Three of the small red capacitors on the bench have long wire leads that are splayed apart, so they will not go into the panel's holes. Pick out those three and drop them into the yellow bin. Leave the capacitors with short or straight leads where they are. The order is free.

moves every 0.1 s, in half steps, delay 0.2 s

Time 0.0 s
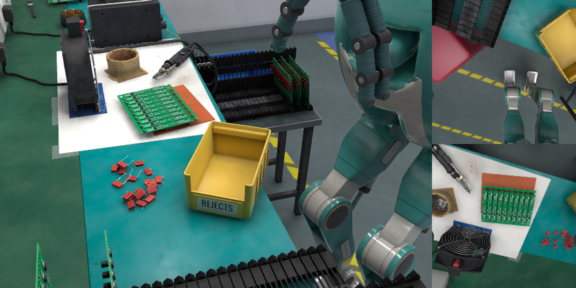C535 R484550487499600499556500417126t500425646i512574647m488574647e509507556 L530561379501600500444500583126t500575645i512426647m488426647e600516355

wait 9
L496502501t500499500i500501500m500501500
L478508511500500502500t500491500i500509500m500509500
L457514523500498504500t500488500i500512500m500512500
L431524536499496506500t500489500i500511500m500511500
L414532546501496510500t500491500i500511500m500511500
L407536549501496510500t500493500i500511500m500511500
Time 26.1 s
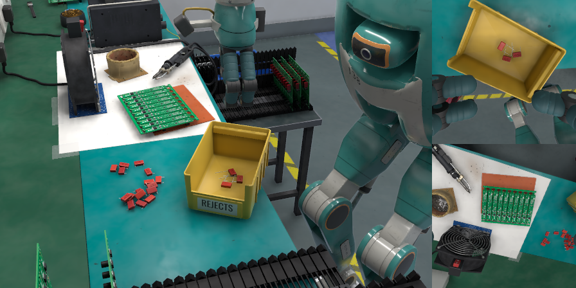C535 R484550487499600499556500417126t500425646i512574647m488574647e509507556 L506591415500600500486500599044t500531630i512470631m488470631e566524370

hold
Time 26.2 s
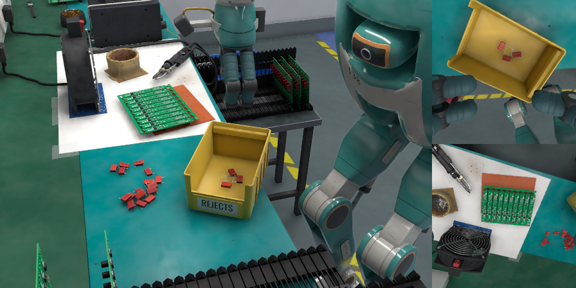C535 R484550487499600499556500417126t500425646i512574647m488574647e509507556 L506591415500600500486500599044t500531630i512470631m488470631e566524370

done
